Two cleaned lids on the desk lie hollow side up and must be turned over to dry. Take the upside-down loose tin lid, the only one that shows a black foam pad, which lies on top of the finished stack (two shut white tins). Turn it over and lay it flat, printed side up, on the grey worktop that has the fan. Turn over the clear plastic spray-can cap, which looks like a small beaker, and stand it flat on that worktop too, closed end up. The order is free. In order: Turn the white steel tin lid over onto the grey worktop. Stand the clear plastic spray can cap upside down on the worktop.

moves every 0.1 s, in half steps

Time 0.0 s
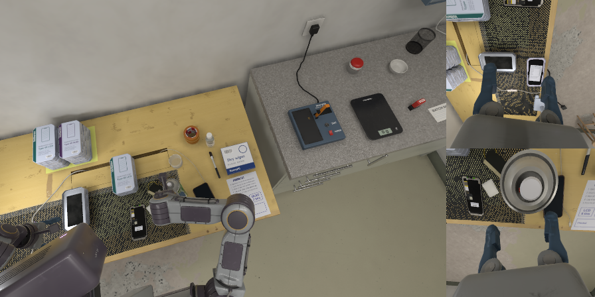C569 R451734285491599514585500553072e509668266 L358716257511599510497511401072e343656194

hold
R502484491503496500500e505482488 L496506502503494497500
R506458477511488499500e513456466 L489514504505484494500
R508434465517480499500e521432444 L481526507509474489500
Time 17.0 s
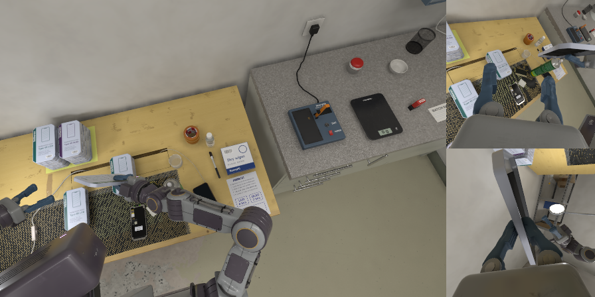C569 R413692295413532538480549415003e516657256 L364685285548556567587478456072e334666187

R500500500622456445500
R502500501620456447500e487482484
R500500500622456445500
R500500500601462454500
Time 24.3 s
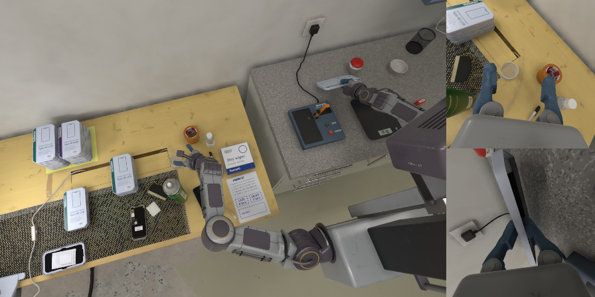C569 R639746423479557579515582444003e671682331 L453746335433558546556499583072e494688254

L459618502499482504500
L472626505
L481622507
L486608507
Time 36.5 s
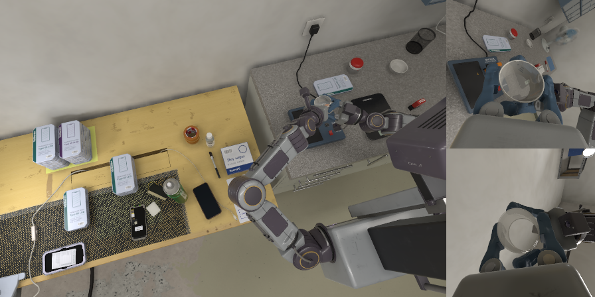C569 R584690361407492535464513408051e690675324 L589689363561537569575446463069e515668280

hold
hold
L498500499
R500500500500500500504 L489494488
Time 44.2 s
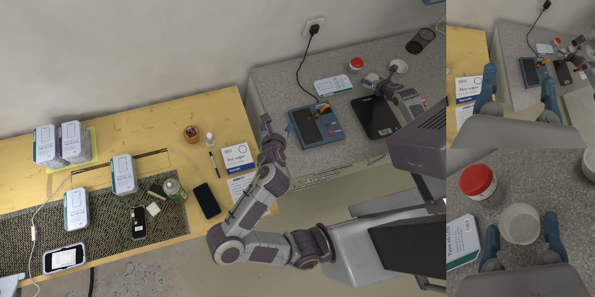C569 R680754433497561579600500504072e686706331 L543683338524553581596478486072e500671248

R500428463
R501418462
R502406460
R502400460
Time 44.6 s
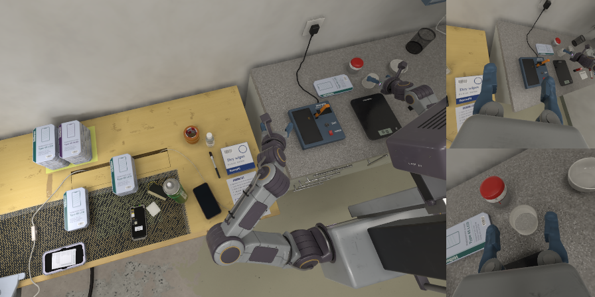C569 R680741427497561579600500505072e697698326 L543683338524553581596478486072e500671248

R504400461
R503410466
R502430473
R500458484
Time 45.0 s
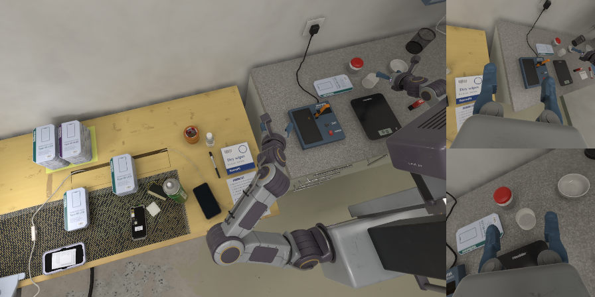C569 R680726421496561579600500505072e702691322 L543683338524553581596478486072e500671248

hold
hold
hold
hold
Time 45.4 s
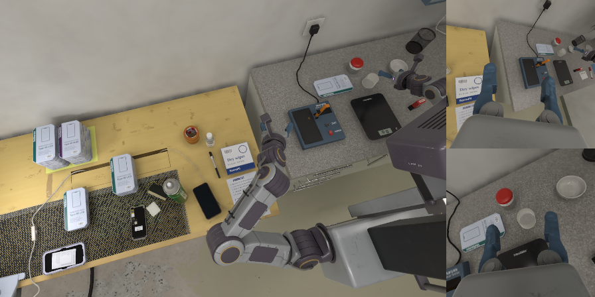C569 R680724420496561579600500505072e703690322 L543683338524553581596478486072e500671248

hold
hold
hold
hold
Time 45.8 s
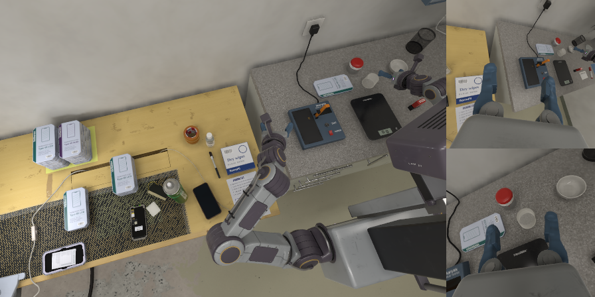C569 R680724420496561579600500505072e703690322 L543683338524553581596478486072e500671248

hold
hold
hold
hold
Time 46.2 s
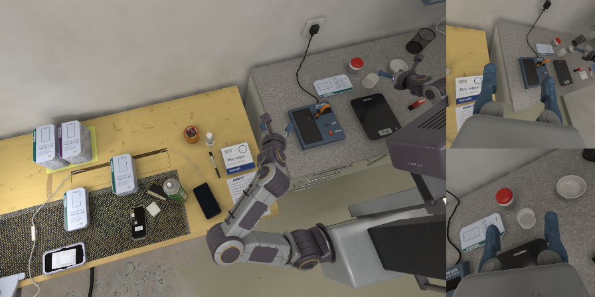C569 R680724420496561579600500505072e703690322 L543683338524553581596478486072e500671248

done
